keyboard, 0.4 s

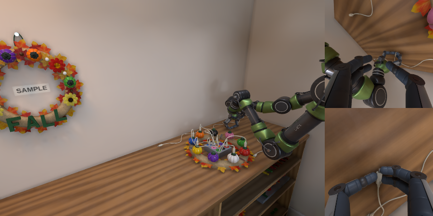R 546 627 1300, -27 96 -2, -96 -27 -8, 6, tips 0 -11 129, 12 11 131, -12 12 131. L 535 454 1144, 52 67 53, -84 50 20, 30, tips 0 24 145, 12 -23 147, -12 -23 147. Base. Camera 630, -1 31 95, 100 3 0

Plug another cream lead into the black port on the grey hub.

R> x6 thumb 0 4 -2 index 0 -3 -1 middle 0 -3 -1 L> x1
